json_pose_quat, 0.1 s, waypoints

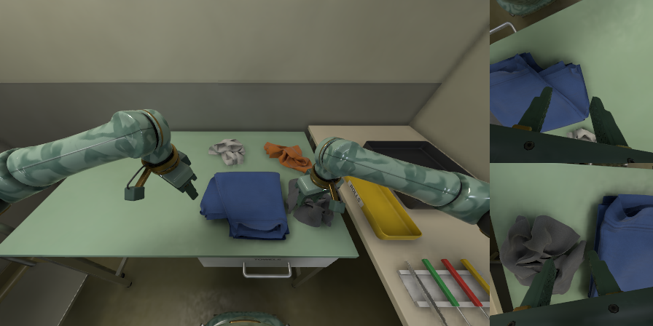R 430 -199 928, 8 2 -100, -27 96 0, 44. L 414 163 1009, 13 -9 -99, 58 82 1, 51. Base. Head 0 45. Camera 147 0 1380, 71 0 -71, 0 -100 0
{"right": {"position": [0.430, -0.199, 0.928], "rotation": [0.043, -0.138, 0.990, 0.005], "gripper": 0.044}, "left": {"position": [0.414, 0.163, 1.009], "rotation": [0.075, 0.301, 0.950, -0.021], "gripper": 0.051}, "base": [0.000, 0.000, 0.000], "head": [0.000, 0.785]}

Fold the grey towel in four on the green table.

{"right": {"position": [0.430, -0.189, 0.878], "rotation": [0.050, -0.073, 0.996, 0.004]}, "left": {"position": [0.413, 0.163, 1.008], "rotation": [0.077, 0.308, 0.948, -0.023]}, "base": [0.000, 0.000, 0.001], "head": [0.000, 0.777]}
